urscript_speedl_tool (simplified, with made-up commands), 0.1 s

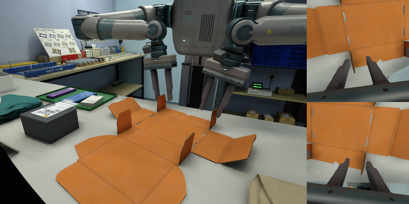R 48 243 668, 15 98 -12, -79 19 59, 50. L 206 243 550, -15 98 11, -78 -19 59, 50. Base. Camera 311, 1 37 93, 100 -2 0

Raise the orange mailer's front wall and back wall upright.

right: speedl(in_tool([0.000, 0.000, 0.000, 0.00, 0.00, 0.00]), a=5)
right: rq_move(155)
left: speedl(in_tool([0.000, 0.000, 0.000, 0.00, 0.00, 0.00]), a=5)
left: rq_move(155)
set_base([0.000, 0.000, 0.00])
